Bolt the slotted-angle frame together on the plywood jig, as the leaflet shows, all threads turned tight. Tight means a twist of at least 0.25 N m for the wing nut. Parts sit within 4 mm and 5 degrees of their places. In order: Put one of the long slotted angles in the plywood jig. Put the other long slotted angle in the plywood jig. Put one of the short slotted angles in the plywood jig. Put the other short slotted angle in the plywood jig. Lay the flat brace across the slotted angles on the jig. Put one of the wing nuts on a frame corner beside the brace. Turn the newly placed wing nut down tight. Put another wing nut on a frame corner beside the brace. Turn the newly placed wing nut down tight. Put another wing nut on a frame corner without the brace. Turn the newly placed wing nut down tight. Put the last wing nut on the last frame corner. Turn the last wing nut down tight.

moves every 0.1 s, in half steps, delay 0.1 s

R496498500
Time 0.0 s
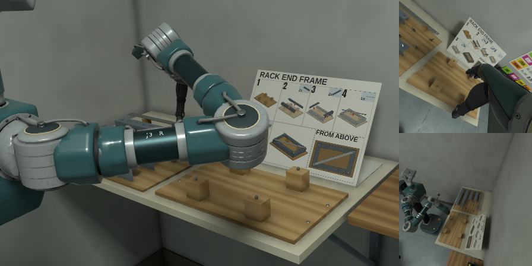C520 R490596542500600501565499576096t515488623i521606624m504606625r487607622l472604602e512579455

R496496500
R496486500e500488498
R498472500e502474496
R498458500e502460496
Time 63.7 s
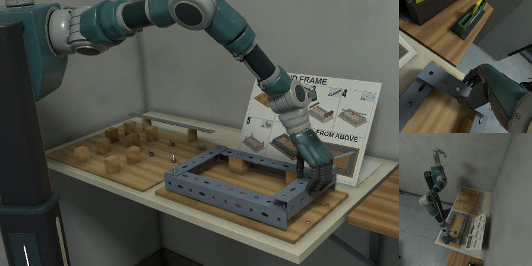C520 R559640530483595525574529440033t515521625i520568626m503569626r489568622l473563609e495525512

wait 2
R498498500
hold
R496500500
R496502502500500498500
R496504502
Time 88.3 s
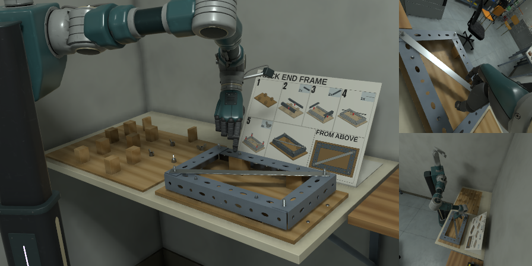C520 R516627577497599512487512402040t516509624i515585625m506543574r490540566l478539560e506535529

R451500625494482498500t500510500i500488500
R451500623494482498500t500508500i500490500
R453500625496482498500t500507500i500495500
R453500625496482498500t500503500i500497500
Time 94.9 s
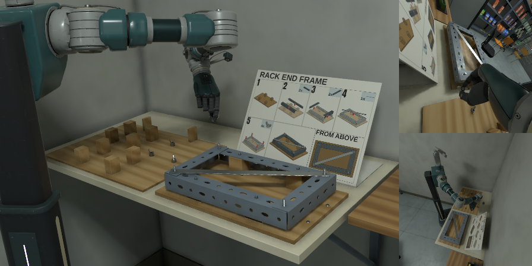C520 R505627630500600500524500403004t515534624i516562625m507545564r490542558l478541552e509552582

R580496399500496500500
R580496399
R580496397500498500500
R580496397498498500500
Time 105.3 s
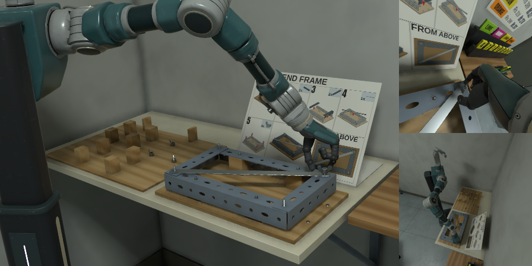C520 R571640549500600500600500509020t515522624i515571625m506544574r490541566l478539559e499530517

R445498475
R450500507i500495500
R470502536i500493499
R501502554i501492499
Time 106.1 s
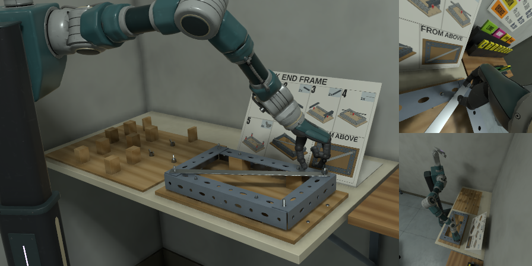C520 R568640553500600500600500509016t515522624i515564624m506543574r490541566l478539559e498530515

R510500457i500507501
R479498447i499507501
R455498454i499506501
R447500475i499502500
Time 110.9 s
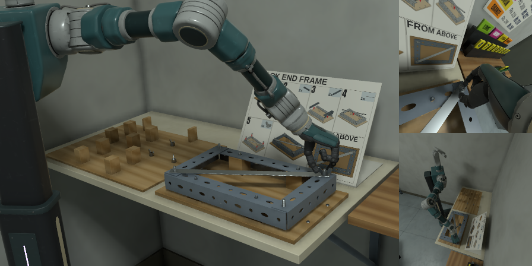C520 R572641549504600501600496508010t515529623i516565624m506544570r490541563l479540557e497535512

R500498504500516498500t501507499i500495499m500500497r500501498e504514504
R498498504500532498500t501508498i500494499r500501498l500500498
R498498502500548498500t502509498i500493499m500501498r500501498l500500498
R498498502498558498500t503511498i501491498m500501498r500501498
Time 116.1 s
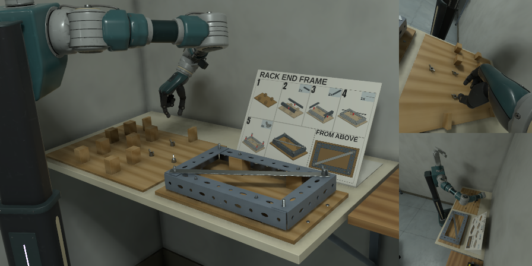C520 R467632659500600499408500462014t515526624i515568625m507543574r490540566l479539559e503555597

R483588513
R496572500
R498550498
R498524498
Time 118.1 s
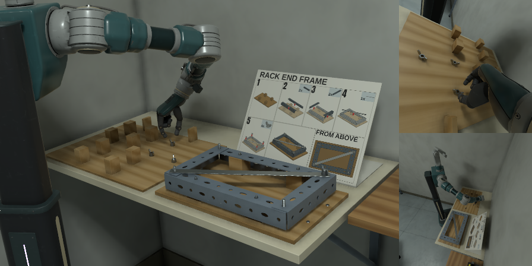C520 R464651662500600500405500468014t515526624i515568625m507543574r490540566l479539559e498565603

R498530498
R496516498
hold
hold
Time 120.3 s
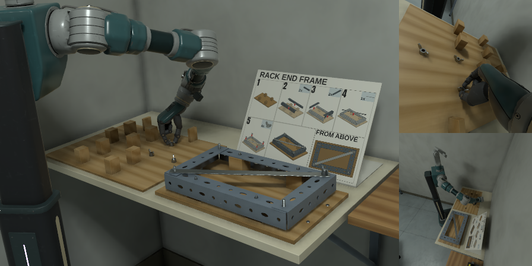C520 R464657662500600500405500468004t515533624i516560625m507543567r490540560l479540554e496568604

R498464498
R498440498m500501498l500501499
R498418496r500502499
R499400488500502500500t499496502i499504502m499500510r500499508l500498507
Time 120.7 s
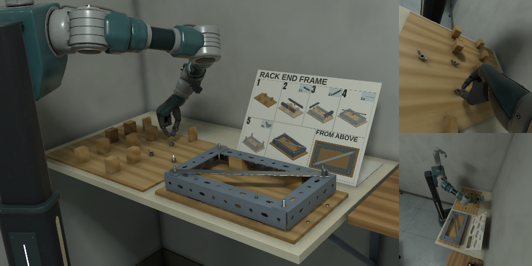C520 R464648662500600500405500468000t516539622i517554624m507544564r490541558l478541552e498564603

R499428488t499499502i499501502
R500472492498502500500
Rt500504500i501496500
Rt500505500i501495500
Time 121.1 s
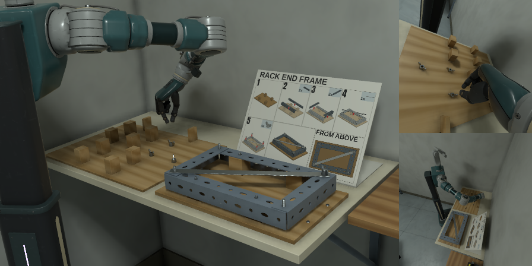C520 R464636660500600500405500469000t515538624i516555626m506544574r490540566l478539559e502558598

Rt500505500
Rt500502499i500497499l501500500
R496512498500494500500t500499499i500500499
R496532502500484500500t500493500i499507500
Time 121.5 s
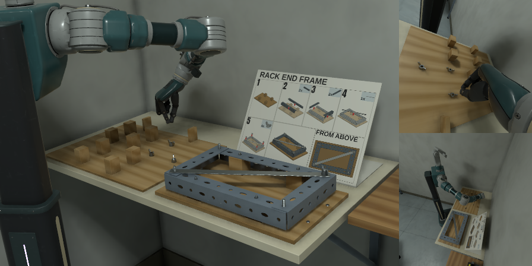C520 R464636661500600500405500469000t515540624i517553626m506544575r490540566l479539559e502558599

R494546504500476500500t500488500i499513500
R494548504502474500500t500488500i499513500
R496540500502478500500i499509500
R498528500500484500500t500496500
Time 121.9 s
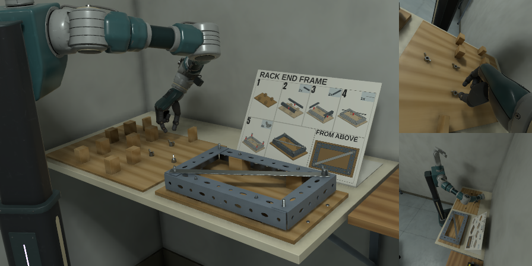C520 R463646662500600500411500454010t515529624i516565625m506544575r490540566l479539559e498563604

R498514498500492498500
hold
R498498498
hold
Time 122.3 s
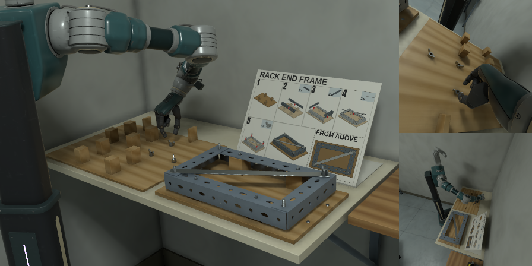C520 R463649662500600500414500449014t515526624i515567626m506544575r490540566l479539559e496565607

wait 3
R498512498
R498526498
R498530496
R498526498
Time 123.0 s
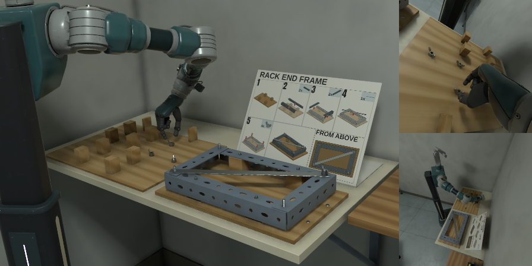C520 R464652662500600500414500449014t515526624i515567626m506544575r490540566l479539559e495566607

R498522498
R498518498
R498512498
hold
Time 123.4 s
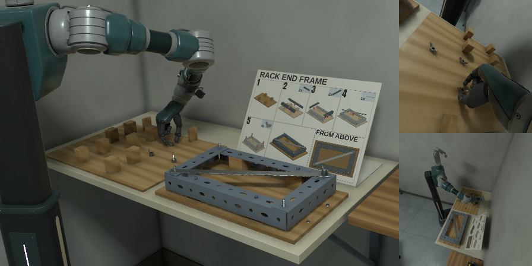C520 R464657662500600500414500449014t515526624i515567626m506544575r490540566l479539559e493569608

R498498498
Rt500503500i500497500
Rt500505500i500495500
Rt500505500i500494500
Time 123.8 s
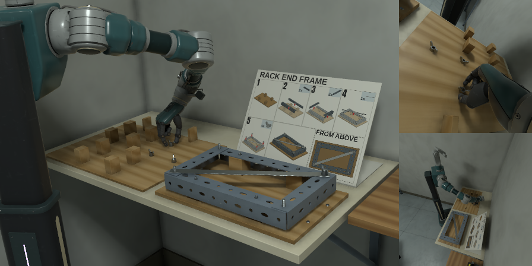C520 R464657662500600500414500449013t515527624i515566626m506544575r490540566l479539559e493569608

Rt500504500i500494500
Rt500504500i501494500
Rt500501499i500497499
Rt500505499i501494498m500500498r500501499l500500499
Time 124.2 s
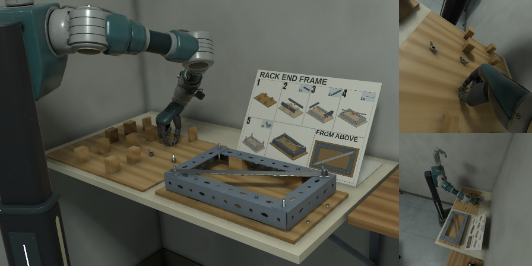C520 R464657662500600500414500449006t515531625i516561626m506544575r490540566l479539559e493569608

Rt501507498i501493497m500500497r500500497l500500497
Rt501509498i501493498
Rm500500497r500500497
Rm500500497r500500497l501501498
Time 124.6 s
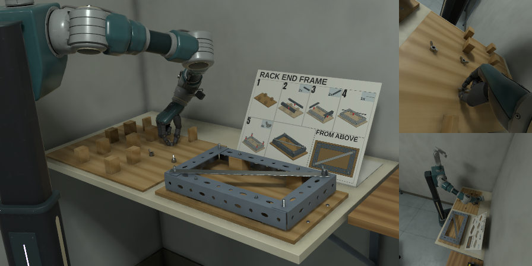C520 R464657662500600500414500449005t515531624i516559625m506544572r490540563l479539557e493569608

Rm500500497l501501498
Rm500500497r500500497l500501498
hold
Rm500500497r499501498l500501498
R498496498
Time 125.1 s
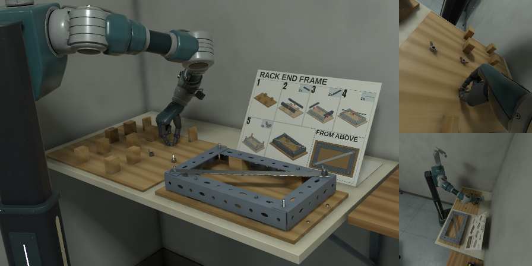C520 R464657662500600500414500449005t515532624i516559626m506544568r491540560l479540554e493569608

R498482498m500500497
R498462498r500501499
R498438498
R498418496
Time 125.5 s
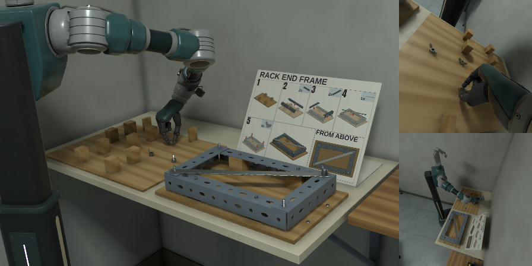C520 R464654662500600500414500449005t515532624i516559626m506544565r490541558l479541553e494567607

R499396486500504500500
R500388470500508500500
R504412430500520500500
R506450390500530500500
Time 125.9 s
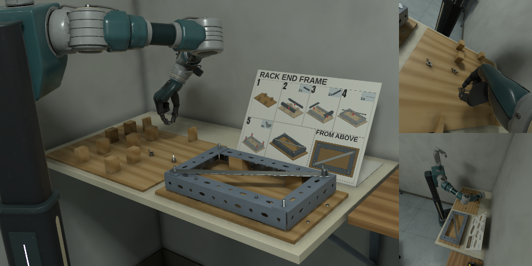C520 R464634659501600501413501452005t515532624i516559626m506544565r490541558l479541553e501558600

R508478365498538502500
R508492361498540502500
R508498361498540500500
R508498361500538500500
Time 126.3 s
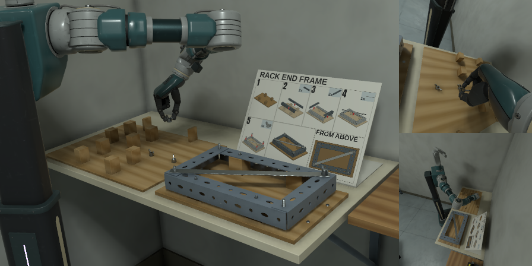C520 R466627634500600501403500475005t515532624i516559626m506544565r490541558l479541553e512551571

R508496363500538502500
R508496363500538502500e469452343
R508496363498540500500e451446346
R506496365500538500500e434446351
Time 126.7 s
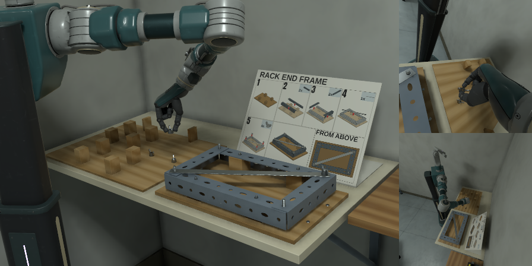C520 R469626605500600501400500503005t515532624i516559626m506544565r490541558l479541553e509541538

R507498371500536500500e423444368
R506504386500532500500e420454388
R505522416498524500500
R503540448498516500500
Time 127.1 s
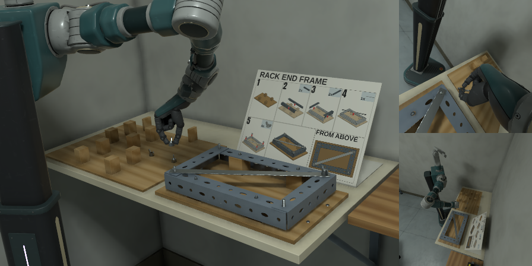C520 R471626578500600501404500529005t515532624i516559626m506544565r490541558l479541553e494530509

R503546478
R502538496
R498522502
hold
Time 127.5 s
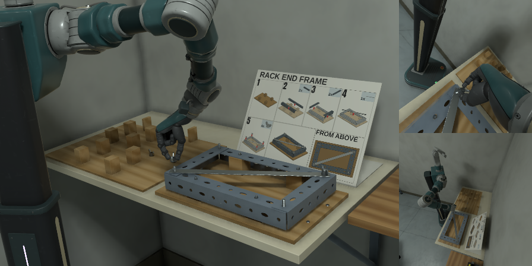C520 R472635571500600500407500536005t515532624i516559626m506544565r490541558l479541553e493530508

Rt503508498r500501499
R498498500
hold
hold
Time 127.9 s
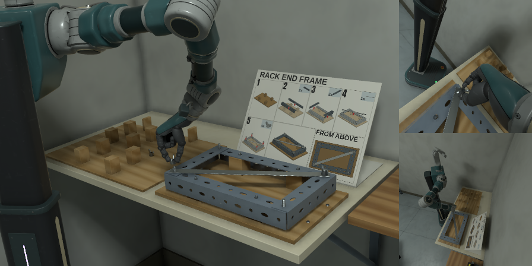C520 R472636571500600500407500535005t516532624i516559626m506544565r490542557l479541553e493530508

Rt500506499i500496499
Rt500505499i500497499m500500501r500500501l500500501
Rm500500502r500499502
Rl500499502
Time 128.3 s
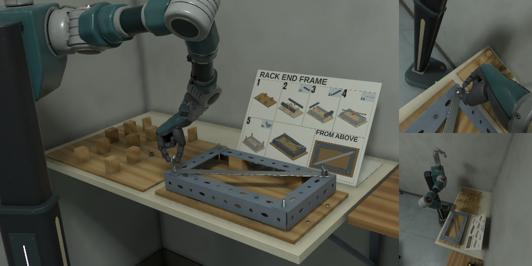C520 R472636571500600500407500536005t516532625i516560626m506544565r490542557l479541553e493530508

Rm500500502r500500502
hold
R498500504
hold
hold
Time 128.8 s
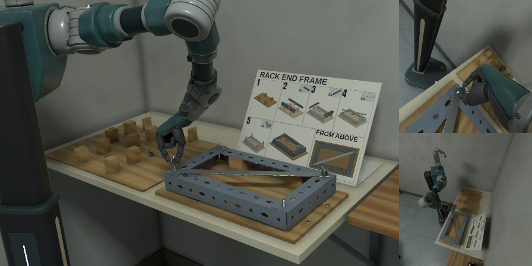C520 R472636571500600500407500536005t516532625i515560626m506544567r490542560l478540555e493530508

R498500502
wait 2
R498504502
R500510502
R500510502
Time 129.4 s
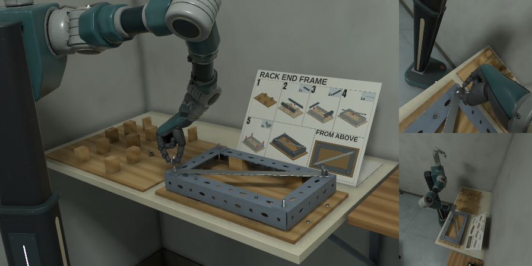C520 R472636571500600500407500536005t516532625i515560626m506544567r490542560l478540555e494530509

R500508500t499505499i501495499e500514498
R498506498e498510494
R498504498e500504498
R496502500
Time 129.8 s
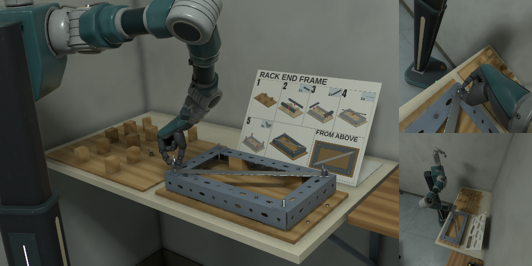C520 R472638571500600500407500536005t515532625i516560626m506544567r490542560l478540555e494532509

R494502504
hold
R498500506
R500500504
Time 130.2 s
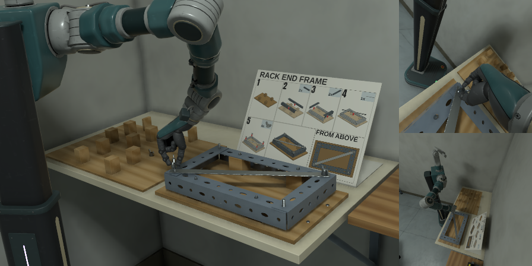C520 R472639571500600500407500536005t515532625i516560626m506544567r490542560l478540555e495532510

R502502500
R500504498
R496504500t502505499
R496504500
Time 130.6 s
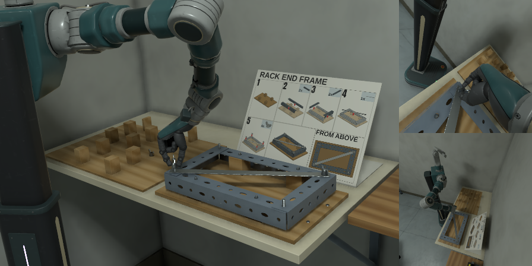C520 R472639571500600500407500536005t515532625i516560626m506544567r490542560l478540555e495532510

hold
hold
R498500502
hold
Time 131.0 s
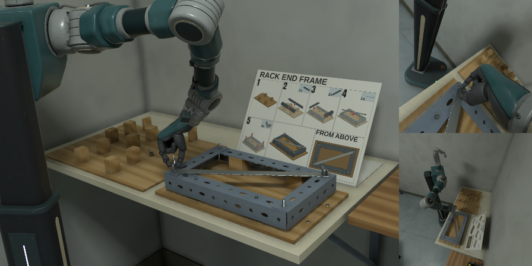C520 R472640571500600500407500536005t516532625i516560626m506544567r490542560l478540555e495532510

hold
R498504500
R498506500
R498506500
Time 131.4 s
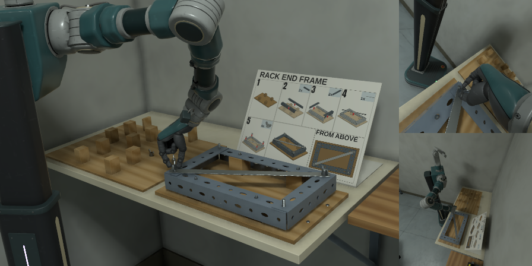C520 R472640571500600500407500536005t516532625i516560626m506544567r490542560l478540555e495533510

R498504500t500504499i500497499
Rt500501500i500499500
R498500500t500499500i500501500
R498498500t500498500i500501500
R498492502t500498500i500502500
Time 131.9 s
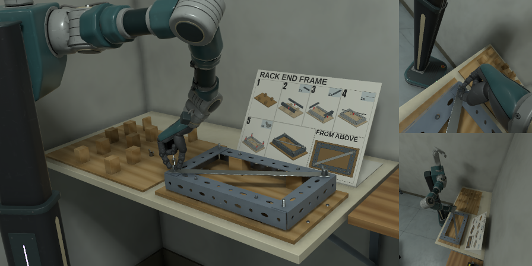C520 R472641571500600500407500536007t515531625i516561626m506544568r490542560l478540555e496533511

R498476502500498500500t501497500i500503500
R498460502500492500500t500495500i499506500m500500501r500500501l500500501
R502468502500470500500t500492500i499509500m500499503r500499503l500500502e500498500
R508488504500446500500m500499504r500498503l500499504e524514529
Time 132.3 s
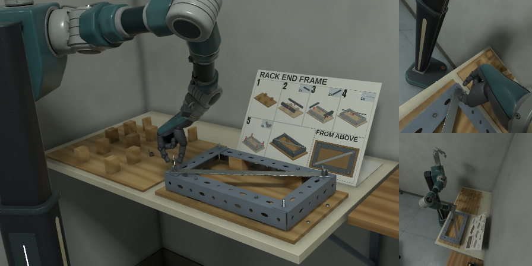C520 R472635571500600500405500531013t515527625i515566626m506544568r490542561l478540555e494531509

R514500507500426500500t500497499i500504499m500499504r500498503l501499503e541522556
R516500507498412500500m500500502r500500502l501499502e546522568
R514500507498406500500m500500502r500500502l500500501e544524572
R514500505498406500500m500500502l500500501e538524570
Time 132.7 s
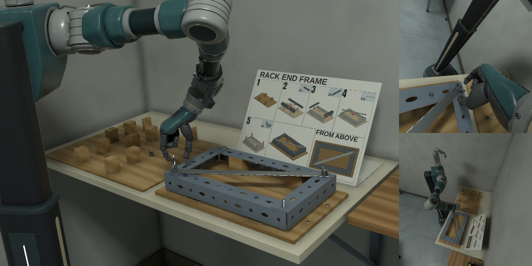C520 R475635572500600501403500475019t515523624i515571625m506543572r490540564l479539559e501534518

R512500503498416500500
R510502503498428500500
R508508502500446500500
R504516502500464500500r500500501
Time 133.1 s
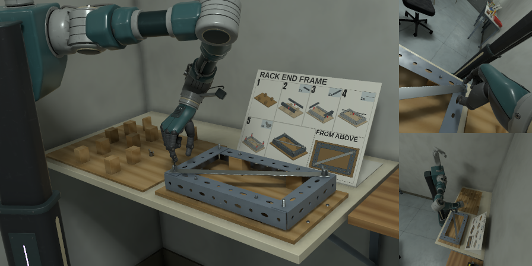C520 R478635573500600500432500426019t515523624i515571625m506543574r490540565l479539559e507538531

R500524500500482500500
R498526498
R498516498
hold
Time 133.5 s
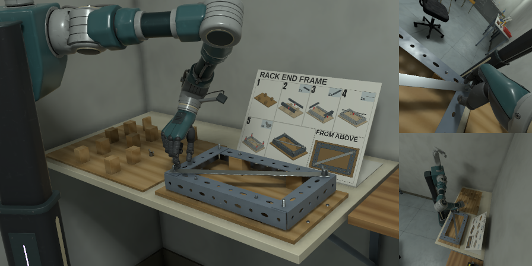C520 R479640573500600500442500419019t515523624i515571625m506543574r491540566l479539559e509540537

hold
hold
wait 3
R477500491
R459500488
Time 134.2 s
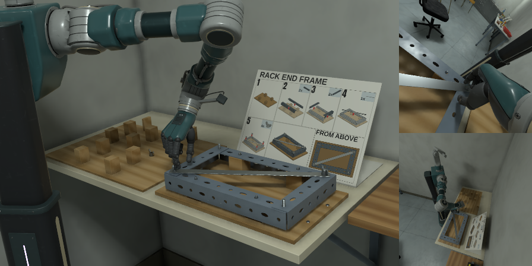C520 R479640573500600500441500419019t515523624i515571625m506543574r490540566l479539559e509540537

R457500510
R470500540
R493500556i499503501
R517500555
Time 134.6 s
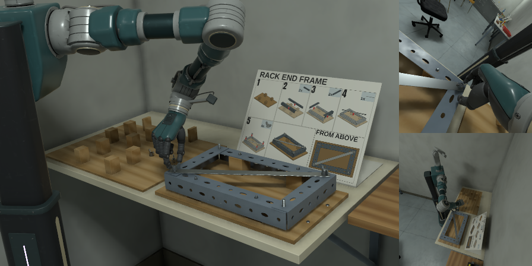C520 R472640576500600500442500419020t515523624i516573625m506543574r490540566l479539559e510542541

R534500528i499497500
R542500498
R534500464i500493499
R517500445500500498500i501493499
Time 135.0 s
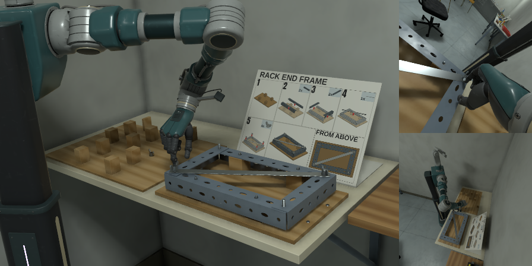C520 R478640580499600500441500419021t515523624i514575626m506543574r490540566l479539559e511543544

R493500442i501495499e490484459
R471502454e492494472
R457502486i500504501
R455500521i500505501
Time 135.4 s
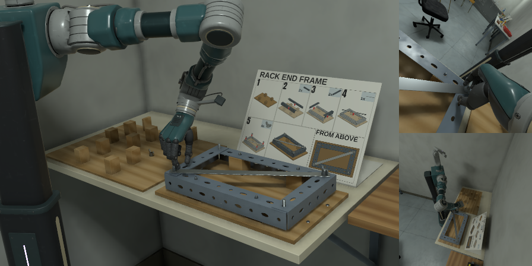C520 R477641570500600500441500419017t515523624i516565624m506543574r490540566l479539559e509540536

R471500548i499506501
R491500561i499505501
R517500551i499502501
R536500528i499498500
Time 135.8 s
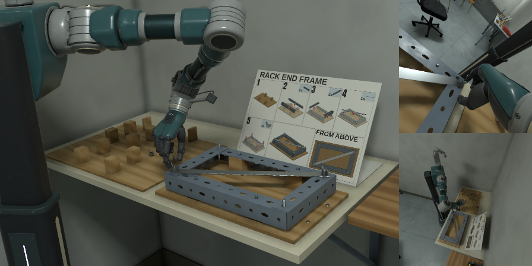C520 R472641579500600500442500419022t515523624i515576626m506543574r490540566l479539559e511544544

R542500494i500495499
R534500464
R515500445i501493499
R491500438
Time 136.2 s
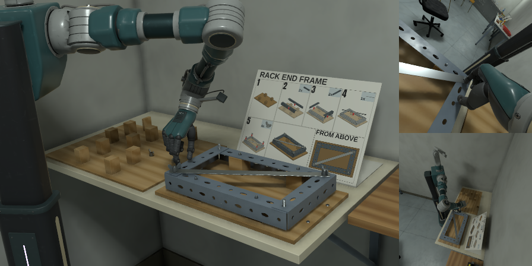C520 R480641578500600500441500419020t515522624i514571625m506543574r490540566l479539559e510542542

R468500458i501500500
R455500484i500504501
R457500520i500505501
R471500548i499506501
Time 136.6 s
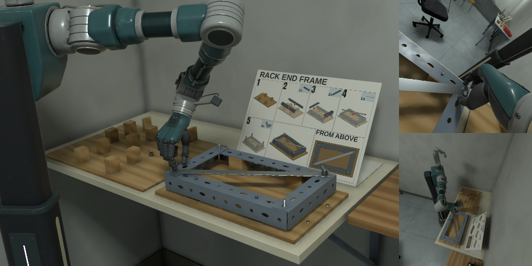C520 R474641571500600500441500419017t515523624i516567625m506543574r490540566l479539559e509540537

R493500558i499505501
R517500553i499501500
R536500526
R542502494i500495499
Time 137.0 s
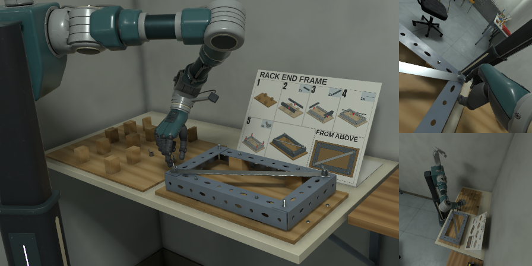C520 R474641581500600500441500419022t515523624i515577626m506543574r490540566l479539559e511544545

R532500460i500494499
R513500441e489482451
R487500443i501497500e490488457
R468500458
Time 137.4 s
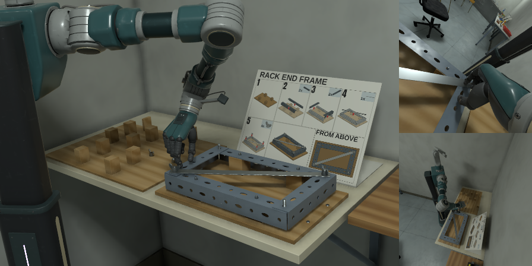C520 R480641574500600500441500419018t515522624i515568625m506543574r490540566l479539559e510541539

R455500490i500503501
R455500523i500505501
R473500550
R493500560i499504500
